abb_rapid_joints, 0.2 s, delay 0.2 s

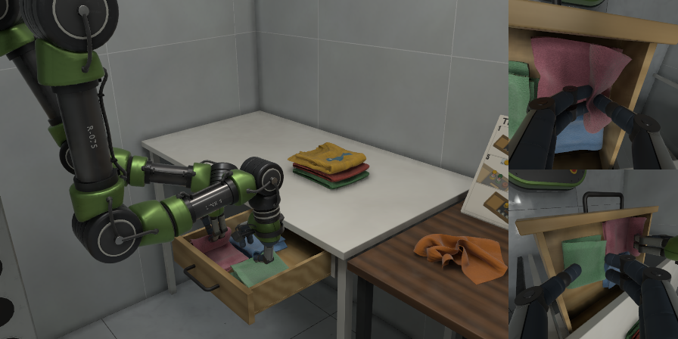R joints 2 -6 103 -4 -93 -90, 441 -159 823, 7 58 -81, -1 81 58, 30, tips 0 -24 146, 12 23 147, -12 23 147. L joints -34 13 66 -43 -104 -56, 471 73 753, 8 16 -98, 0 99 17, 1, tips 0 9 143, 12 -9 145, -12 -9 145. Torso joints 679. Base. Camera -182 -1034 1479, 55 74 -38, 79 -61 -5
T_ROB_R: MoveAbsJ [1.7,-6.0,102.6,-4.4,-92.8,-90.0], vmax, fine, tool0;
T_ROB_R: g_MoveTo 29.9;
T_ROB_R: Set_thumb [0.0,-24.2,145.8];
T_ROB_R: Set_index [11.5,22.8,146.6];
T_ROB_R: Set_middle [-11.5,22.8,146.6];
T_ROB_L: MoveAbsJ [-34.4,13.1,65.9,-43.1,-104.3,-55.8], vmax, fine, tool0;
T_ROB_L: g_MoveTo 1.0;
T_ROB_L: Set_thumb [0.0,8.9,143.1];
T_ROB_L: Set_index [11.5,-9.0,145.2];
T_ROB_L: Set_middle [-11.5,-9.3,145.1];
Set_torso [678.6];
Set_base [0.0,0.0,0.0];

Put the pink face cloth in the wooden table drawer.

T_ROB_R: MoveAbsJ [1.7,-6.0,102.7,-4.4,-92.8,-90.0], vmax, fine, tool0;
T_ROB_R: Set_thumb [0.0,-24.1,145.9];
T_ROB_R: Set_index [11.5,22.5,147.1];
T_ROB_R: Set_middle [-11.5,23.5,147.1];
T_ROB_L: MoveAbsJ [-37.3,18.3,52.5,-44.6,-102.7,-48.9], vmax, fine, tool0;
T_ROB_L: g_MoveTo 0.0;
T_ROB_L: Set_thumb [0.0,-8.8,133.5];
T_ROB_L: Set_index [11.5,5.7,138.1];
T_ROB_L: Set_middle [-11.5,5.2,138.2];
